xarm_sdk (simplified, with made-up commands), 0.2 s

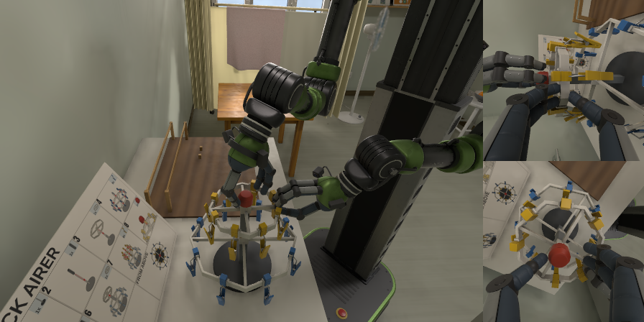R 569 -57 258, -3 0 -100, -100 -2 3, 54, tips 0 -33 144, 12 38 146, -12 38 147. L 507 -11 221, 80 -54 -25, -21 14 -97, 9, tips 0 14 144, 12 -12 146, -12 -12 146. Base. Camera 869 262 662, -53 -61 -58, -77 64 3
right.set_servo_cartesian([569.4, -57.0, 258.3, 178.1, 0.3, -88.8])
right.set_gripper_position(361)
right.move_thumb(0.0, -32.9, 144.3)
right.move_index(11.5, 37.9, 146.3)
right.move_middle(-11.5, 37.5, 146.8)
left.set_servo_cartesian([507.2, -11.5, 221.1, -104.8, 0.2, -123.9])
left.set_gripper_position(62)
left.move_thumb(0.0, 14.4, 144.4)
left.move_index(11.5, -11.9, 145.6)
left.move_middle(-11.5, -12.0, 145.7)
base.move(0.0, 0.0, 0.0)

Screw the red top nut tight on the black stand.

right.set_servo_cartesian([573.0, -57.0, 257.6, 180.3, 0.1, -83.3])
right.set_gripper_position(391)
right.move_thumb(0.0, -37.9, 145.3)
right.move_index(11.5, 38.2, 146.4)
right.move_middle(-11.5, 37.9, 146.9)
left.set_servo_cartesian([506.0, -10.9, 220.7, -105.0, 0.2, -123.9])
left.set_gripper_position(0)
left.move_thumb(0.0, -5.4, 134.6)
left.move_index(11.5, 5.1, 137.6)
left.move_middle(-11.5, 3.8, 138.9)
base.move(0.2, 0.0, 0.0)
